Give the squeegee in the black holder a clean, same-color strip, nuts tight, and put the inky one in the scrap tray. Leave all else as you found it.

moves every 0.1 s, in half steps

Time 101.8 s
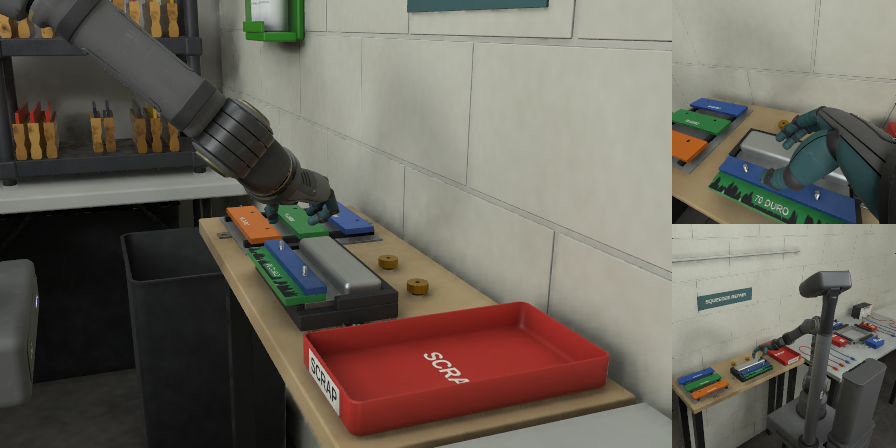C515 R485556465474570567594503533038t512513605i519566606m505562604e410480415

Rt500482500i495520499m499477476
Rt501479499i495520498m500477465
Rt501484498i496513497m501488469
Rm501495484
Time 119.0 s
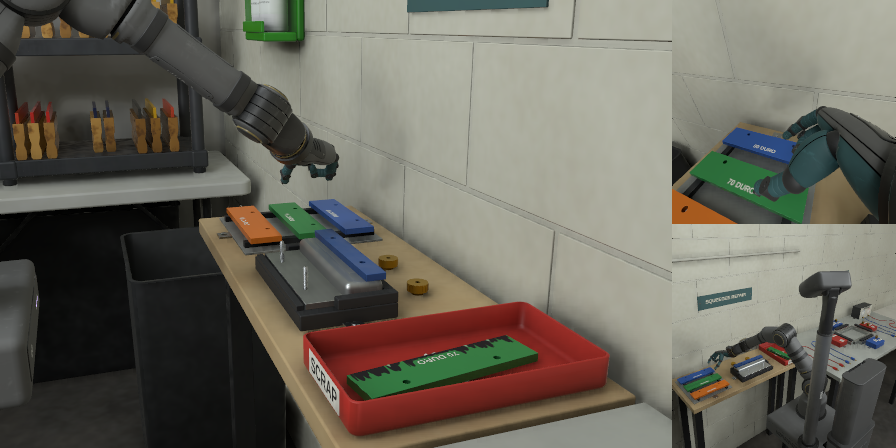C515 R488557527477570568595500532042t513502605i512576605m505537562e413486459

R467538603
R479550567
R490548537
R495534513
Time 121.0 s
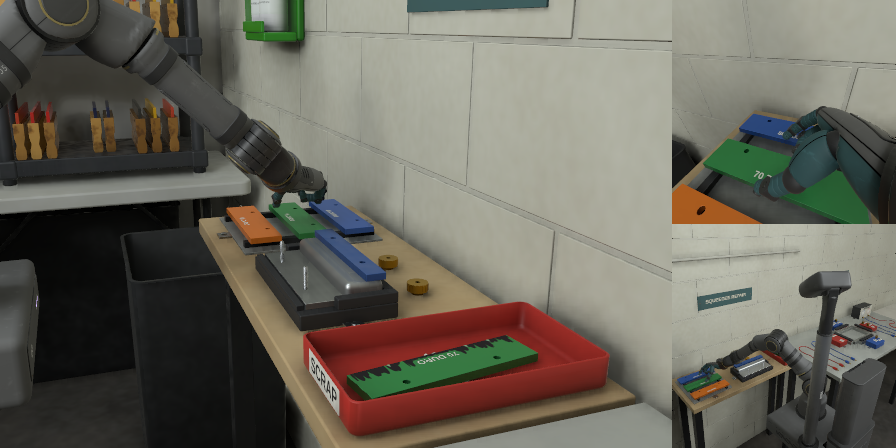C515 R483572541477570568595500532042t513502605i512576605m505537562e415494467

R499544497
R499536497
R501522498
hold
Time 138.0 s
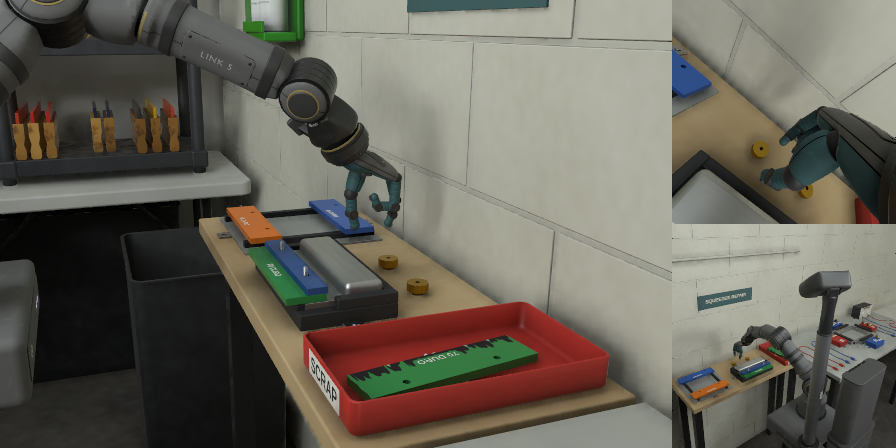C515 R513564488495599509594501533024t512514604i513564605m505536562e417491463

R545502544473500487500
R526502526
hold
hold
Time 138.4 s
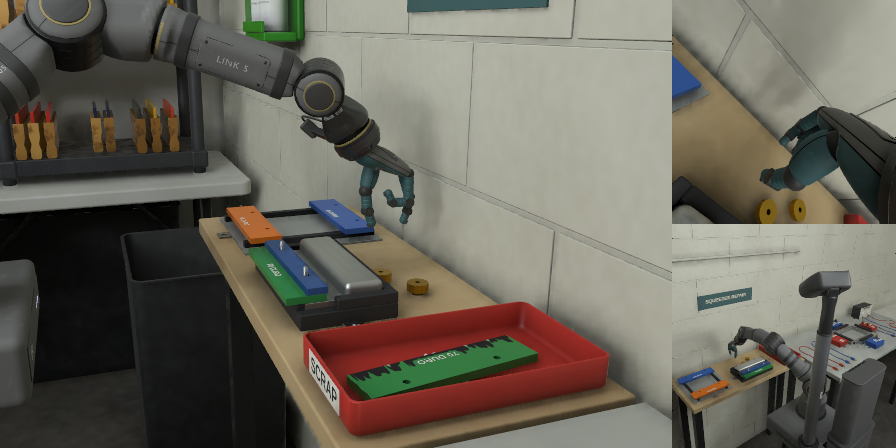C515 R518565492500600500594500533024t512514604i513564605m505536562e419498469

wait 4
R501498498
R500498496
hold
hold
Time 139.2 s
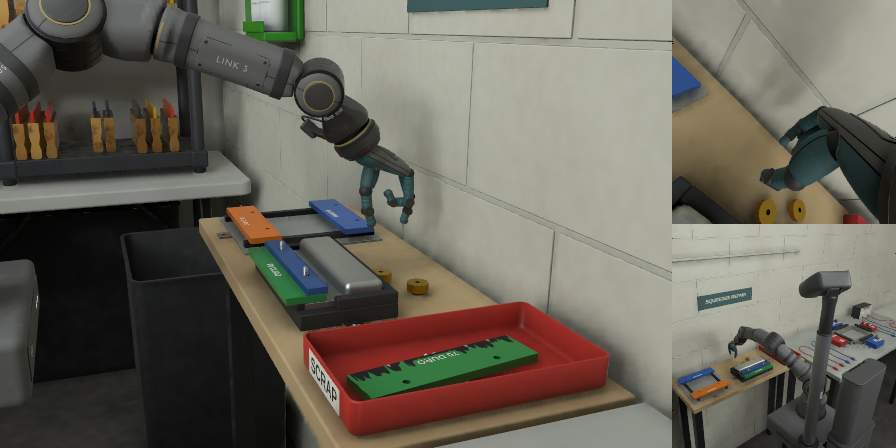C515 R518565492500600500594500533024t512514604i513564605m505536562e419498469

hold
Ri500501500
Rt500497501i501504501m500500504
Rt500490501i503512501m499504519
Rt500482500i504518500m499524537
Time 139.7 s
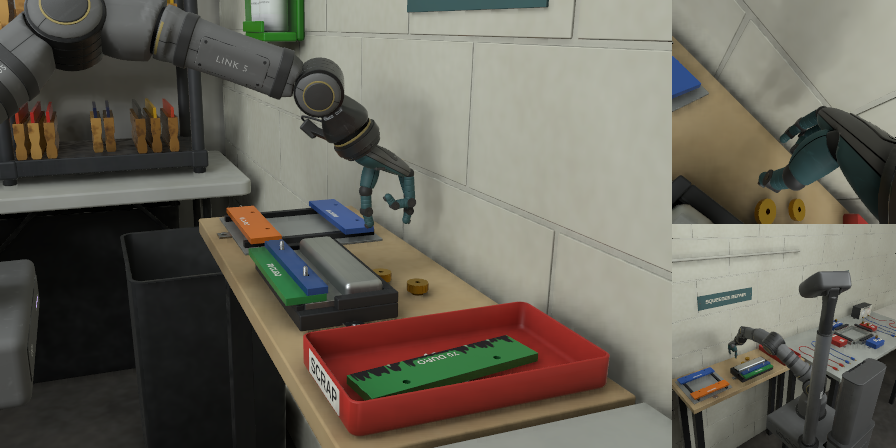C515 R517565492500600500594500533033t512509605i514572606m505537574e419498469

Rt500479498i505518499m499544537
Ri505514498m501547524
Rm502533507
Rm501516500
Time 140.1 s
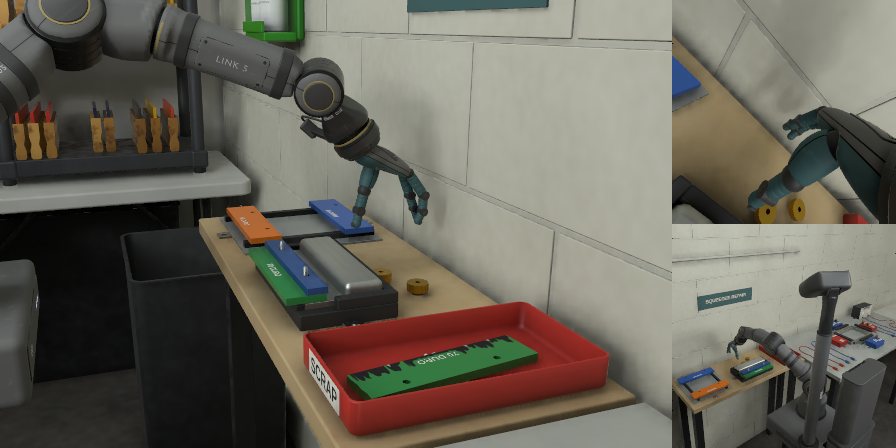C515 R517565492500600500594500533081t512491604i520589604m505585606e419498469

hold
Rm500503500
Rt500501500m500499500
R498500488t500510501i500494501m500493500
R496502473t500515501i500489501m500488500
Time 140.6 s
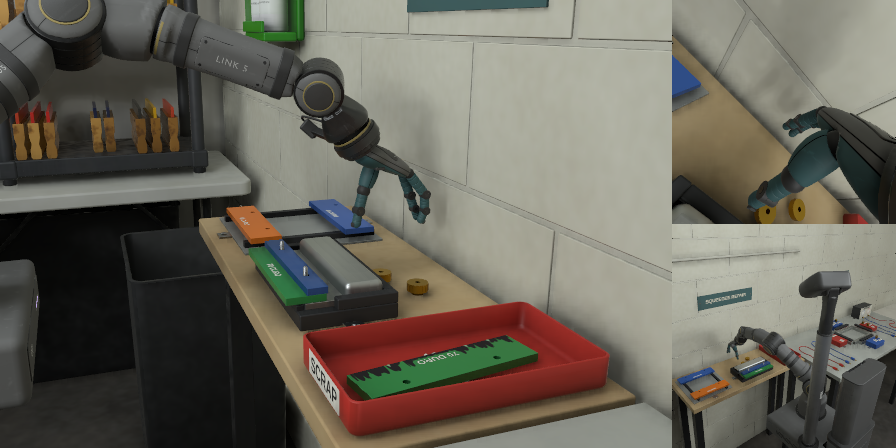C515 R517565491500600500594500533081t512493604i520588605m505587605e419498469

R491504453t500514501i500487501m500488500
R487504441t500512500i500489500m500488500
R485510436t500511500i500489500m500488500
R487518436t500506500i500490500m500489500e496480479
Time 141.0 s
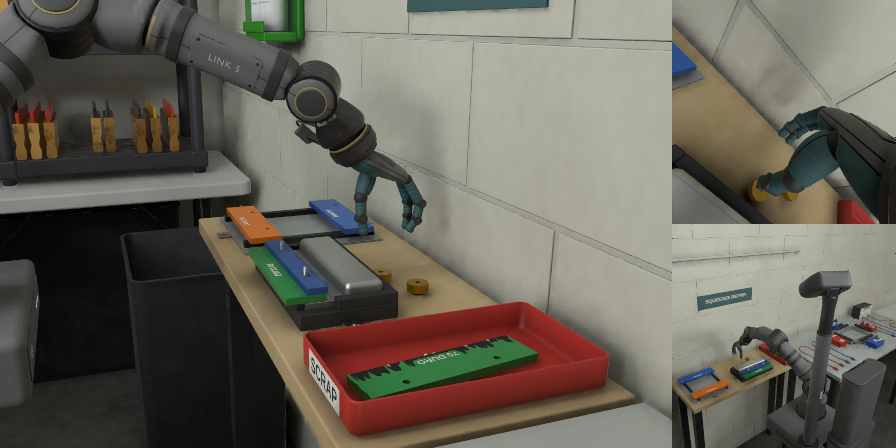C515 R516565483500600500594500533050t512509605i520572606m505572605e418494465

R490534451t500505500i500496500m500495500e503492486
R494550467i500496500m500497500e511504494
R497558486t501504500i500499500e517512496
R498556495t500501500i500498500e518514499
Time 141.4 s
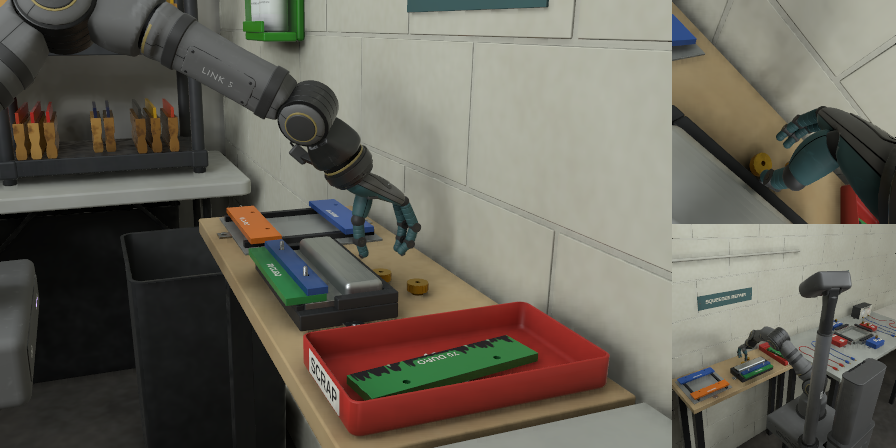C515 R514572477500600500594500533040t512513605i520566606m505566605e419493463

R499550497t500504499i500497499m500497499e516514498
R500558500t499500500i500499500m500499500e515516500
R502560501e515516500
R503558503498500499500e514512497
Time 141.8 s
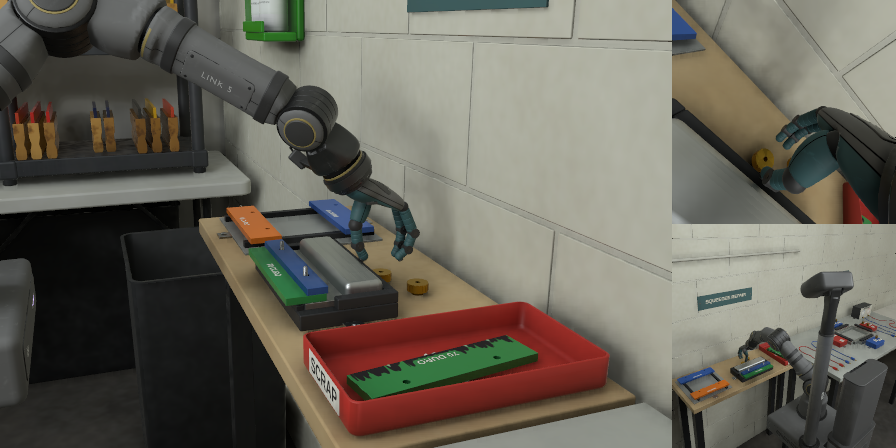C515 R514573476499600501595501532037t515515602i520565606m505564605e420495463

R508504501500500500500t497498503m500501500e498498499
Rt497497504e497494497
Rt496496503
hold
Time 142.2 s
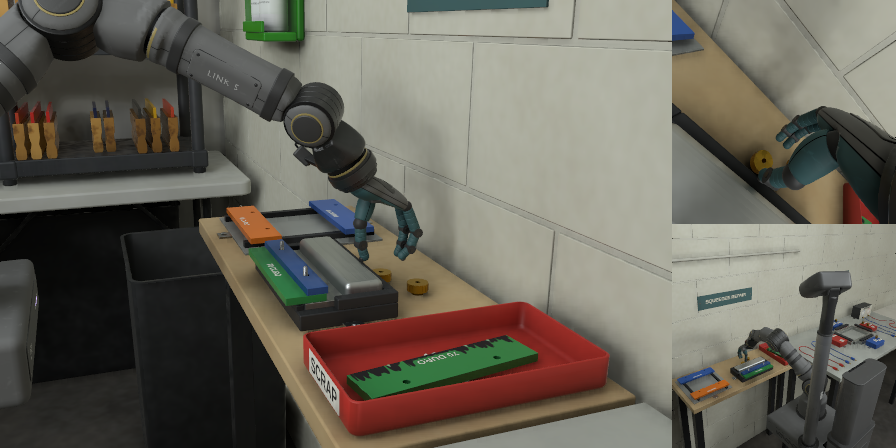C515 R515572477497600500595503532039t515513605i520565606m505565605e420495464

Rt495498501
R500506500t495498500
R500506500t495499500
R500504500
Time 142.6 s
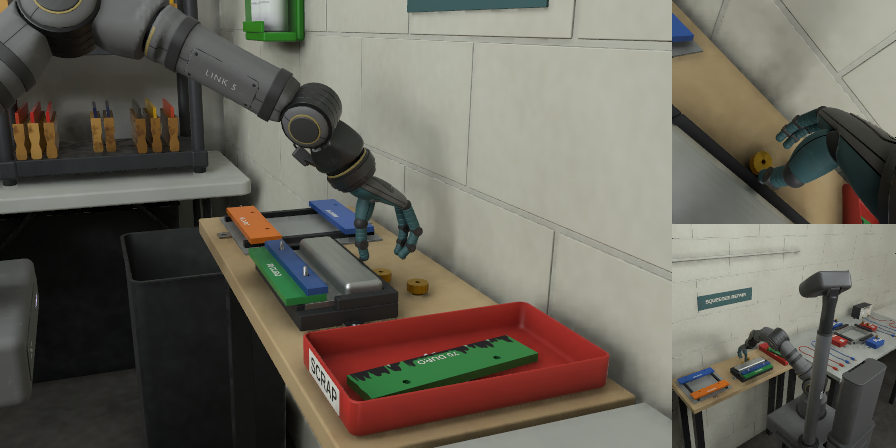C515 R515572477499600501595501532039t514513606i520565606m505565605e420494464

R502502501t495499499
R502500501
hold
R500494500500494500500t498500499
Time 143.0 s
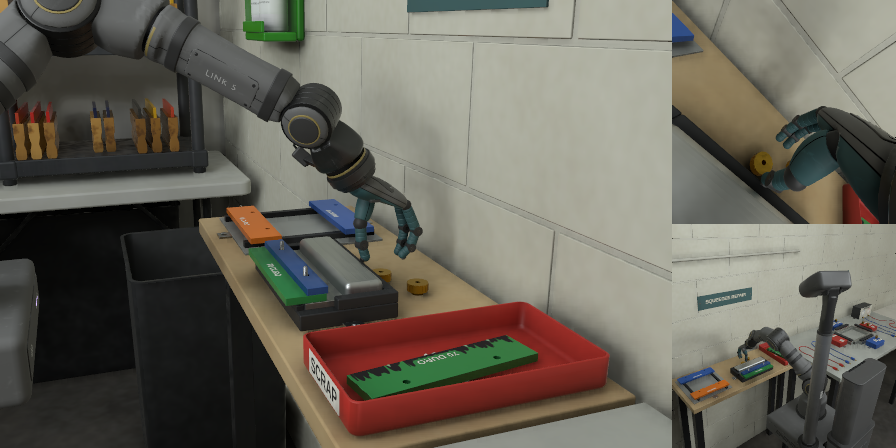C515 R515572477499600500595501532040t510512605i520565606m505565605e420494464

R501488498500488500500
R499486497501466498500t502501500
R498488499501444498500t503501500
R498490499501418498500
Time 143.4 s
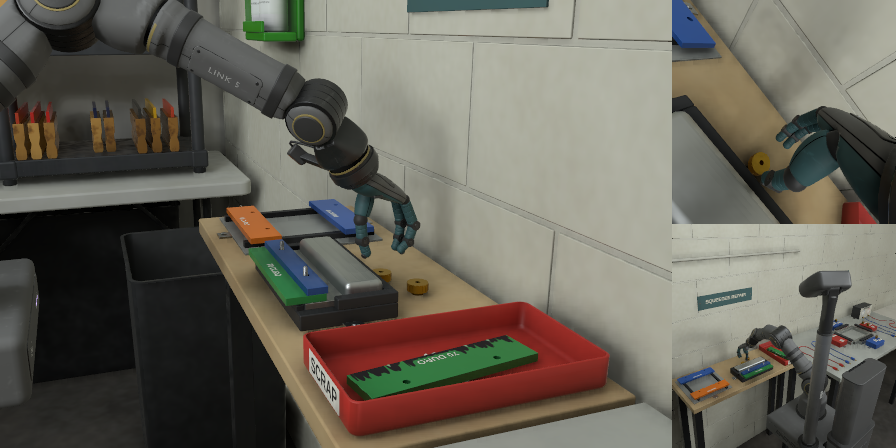C515 R514571477499600500586501551039t511513604i520565606m505565605e421492459

R498492499501398498500t502501500
R499496497501386498500e564542448
R501500498501382498500
R501508498503380499500
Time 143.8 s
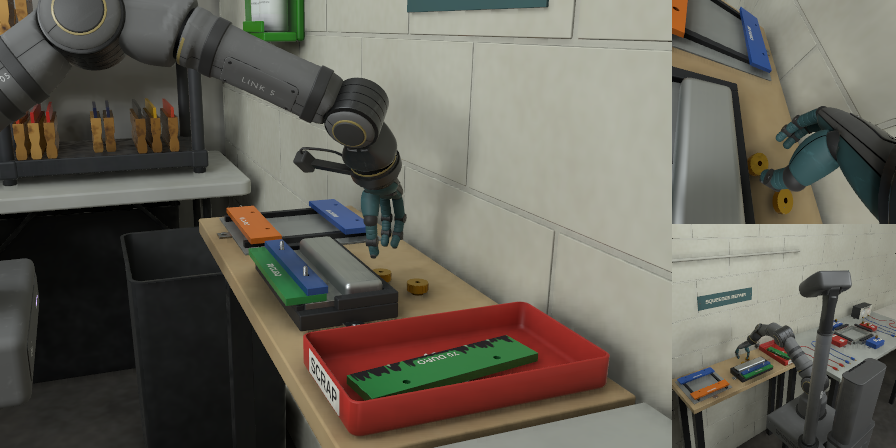C515 R514570477500600499540501592039t512514604i520565606m505565605e431497451

R501516498502382501500
R500522496502402501500
R498522495502426501500
R497520497502446501500
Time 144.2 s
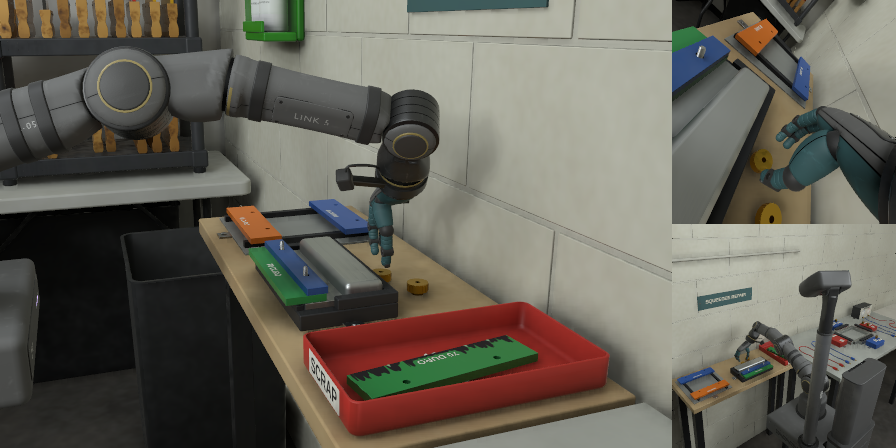C515 R515573477500600500488500599039t512514604i520565606m505565605e443516445

R496524499500464500500
R496530499
R498530499
R500528500
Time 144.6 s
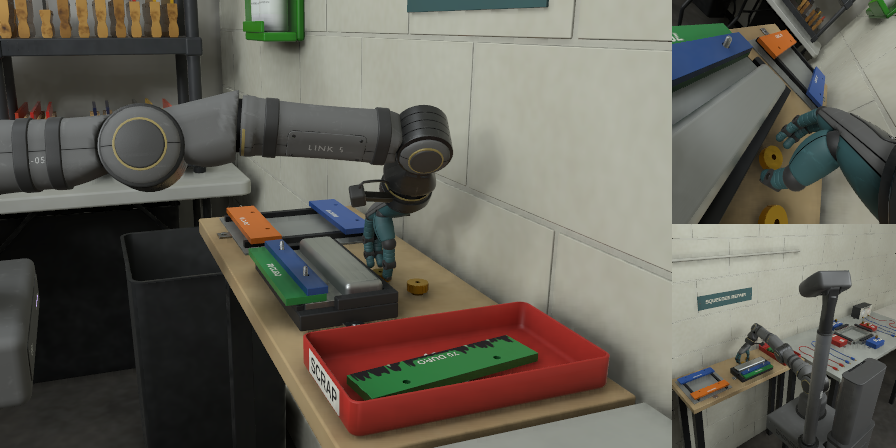C515 R514578477500600500476500597039t512514604i520565606m505565605e446531441

R500520500
hold
hold
R500500500
hold
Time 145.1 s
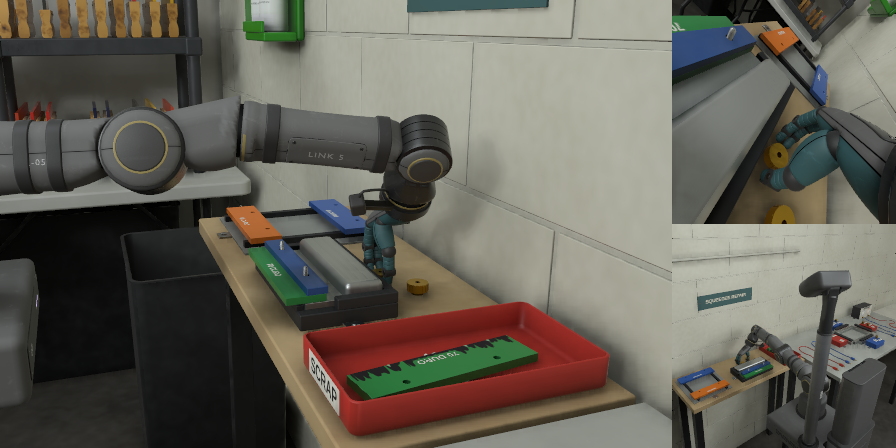C515 R514580477500600500476500597039t512514604i520565606m505565605e446532441

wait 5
Rt500504500i500495500m500496500
Rt500509500i500490500m500491500
Rt500512500i500487500m500488500
Rt500511500i500493500m500489500
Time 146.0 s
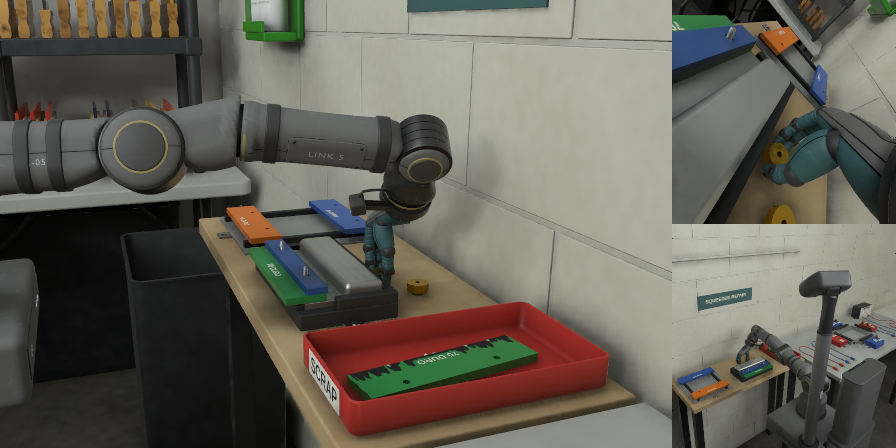C515 R514580477500600500476500597022t512521605i520556606m505556606e446532441

Rt500501500i500495500m500495500
Rt501504499i500495499m500499499
R500500500t501511497i499492498m500497498
Rt502518495i499491497m500494497
